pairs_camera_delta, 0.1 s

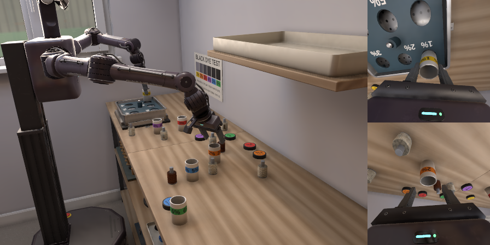R 120 62 1247, 38 67 64, -75 -18 63, 68. L -228 -191 1928, 23 91 33, -7 -33 94, 46. Base. Camera 587, -6 -94 -33

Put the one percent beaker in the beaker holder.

R: position x=+0 y=+10 z=+4 rotation rx=-0.4 ry=-0.1 rz=+0.3 | L: position x=+0 y=+3 z=+1 grip=-2 | base forward=+0 left=+0 turn_left=+0.0
